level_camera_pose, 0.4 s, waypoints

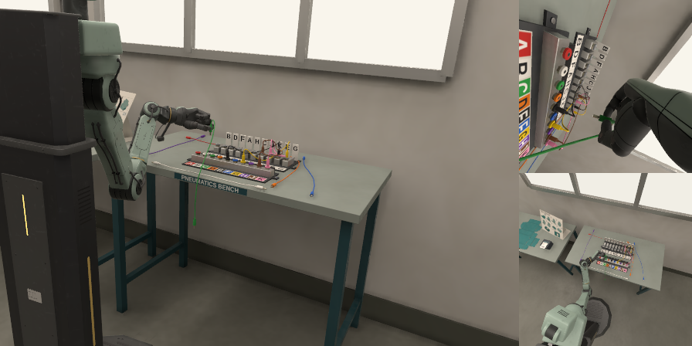R -171 370 1714, 95 21 -22, 23 -4 97, 0, tips 20 43 128, 25 66 130, 8 54 76, -13 52 67. Base. Camera 1400, 2 31 95, 100 -7 0
R457592678595521478523496597000t500500500i500500500m500500500r500500500 B500500500

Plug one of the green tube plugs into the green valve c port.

R459608686597524498503497600000t504517492i504483490
